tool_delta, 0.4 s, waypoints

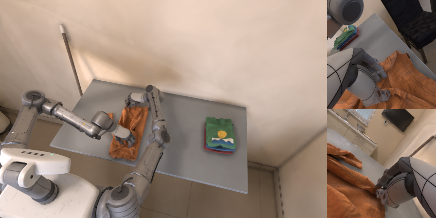R -223 1077 869, -47 88 9, -86 -48 16, 0, tips 19 51 131, 25 63 135, 7 59 134, -11 57 131. L -213 1073 574, 2 100 0, -98 2 19, 27, tips 15 -29 134, 25 -72 135, 7 -72 135, -11 -73 131. Base. Camera 1104, 1 79 62, 100 -1 0

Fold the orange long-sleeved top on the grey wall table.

R500500500501500500500t502524487i496479491m499491496r500500500 L500500480512500499509t499504500i500496500m500496500r500496500 B500500500
